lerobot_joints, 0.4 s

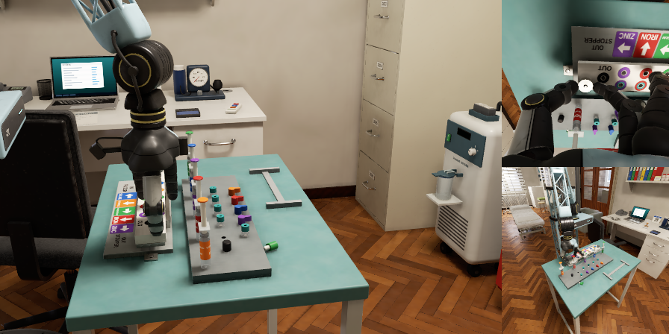R joints 57 31 18 123 -19 29 -108, 456 -359 62, 0 0 -100, 13 99 0, 25, tips 0 -25 175, 30 113 166, 0 24 178, -30 108 170. Torso joints 522. Camera 395 -1228 466, 25 91 -34, 96 -27 -1
{"j1.pos": 57.4, "j2.pos": 30.5, "j3.pos": 18.0, "j4.pos": 122.9, "j5.pos": -18.6, "j6.pos": 29.2, "j7.pos": -108.2, "grip.pos": 17, "thumb_x.pos": 0.0, "thumb_y.pos": -24.9, "thumb_z.pos": 175.4, "index_x.pos": 30.3, "index_y.pos": 112.8, "index_z.pos": 166.0, "middle_x.pos": 0.0, "middle_y.pos": 23.7, "middle_z.pos": 177.9, "ring_x.pos": -30.3, "ring_y.pos": 108.4, "ring_z.pos": 170.0, "t1.pos": 522.1}

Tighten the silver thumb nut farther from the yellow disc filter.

{"j1.pos": 67.0, "j2.pos": 32.7, "j3.pos": 29.6, "j4.pos": 123.0, "j5.pos": -30.8, "j6.pos": 31.7, "j7.pos": -143.0, "grip.pos": 18, "thumb_x.pos": 0.0, "thumb_y.pos": -24.7, "thumb_z.pos": 175.4, "index_x.pos": 30.3, "index_y.pos": 125.0, "index_z.pos": 156.8, "middle_x.pos": 0.0, "middle_y.pos": 23.6, "middle_z.pos": 177.9, "ring_x.pos": -30.3, "ring_y.pos": 124.5, "ring_z.pos": 157.0, "t1.pos": 522.0}
